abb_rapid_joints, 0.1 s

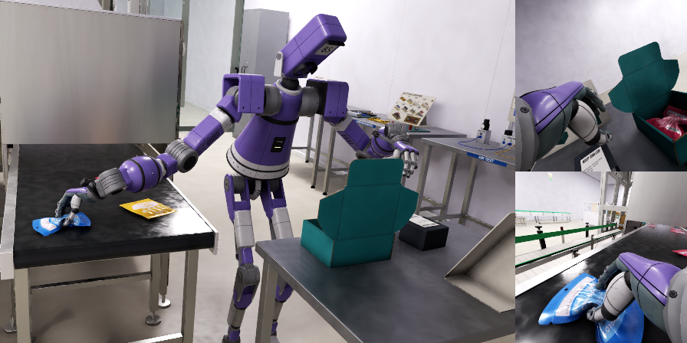R joints 31 44 50 47 -32 -73 120, 140 -823 23, 2 -52 -85, -94 -29 16, 40, tips 16 7 124, 21 60 124, 4 65 125, -12 65 123. L joints 27 48 9 129 54 -57 20, 497 245 233, 38 -32 -87, -89 14 -44, 39, tips 15 -20 124, 24 -74 125, 6 -74 125, -10 -40 66. Torso joints 435. Base. Camera 1661 -908 612, -86 44 -26, 43 90 9
T_ROB_R: MoveAbsJ [31.4,43.5,50.2,46.6,-32.4,-72.9,119.6], vmax, fine, tool0;
T_ROB_R: g_MoveTo 39.9;
T_ROB_R: Set_thumb [16.1,7.2,124.3];
T_ROB_R: Set_index [21.0,59.7,124.4];
T_ROB_R: Set_middle [3.7,64.5,124.7];
T_ROB_R: Set_ring [-12.3,65.1,122.9];
T_ROB_L: MoveAbsJ [26.9,48.2,8.7,128.8,54.0,-57.2,20.2], vmax, fine, tool0;
T_ROB_L: g_MoveTo 39.2;
T_ROB_L: Set_thumb [15.0,-19.8,124.3];
T_ROB_L: Set_index [23.6,-74.2,125.5];
T_ROB_L: Set_middle [5.8,-73.8,125.3];
T_ROB_L: Set_ring [-9.8,-40.4,66.2];
Set_torso [434.9];
Set_base [0.0,0.0,0.0];

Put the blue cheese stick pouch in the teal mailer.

T_ROB_R: MoveAbsJ [31.8,43.7,49.8,45.7,-32.6,-72.5,120.1], vmax, fine, tool0;
T_ROB_R: g_MoveTo 18.6;
T_ROB_R: Set_thumb [16.1,23.1,123.3];
T_ROB_R: Set_index [20.5,50.8,122.4];
T_ROB_R: Set_middle [3.7,58.5,123.3];
T_ROB_R: Set_ring [-12.3,55.4,121.8];
T_ROB_L: MoveAbsJ [27.1,48.2,8.6,128.8,53.9,-57.3,20.3], vmax, fine, tool0;
T_ROB_L: Set_thumb [15.2,-19.5,124.4];
T_ROB_L: Set_index [23.6,-74.3,125.5];
T_ROB_L: Set_middle [5.8,-74.0,125.3];
T_ROB_L: Set_ring [-9.8,-40.4,66.3];
Set_base [0.1,0.1,0.0];
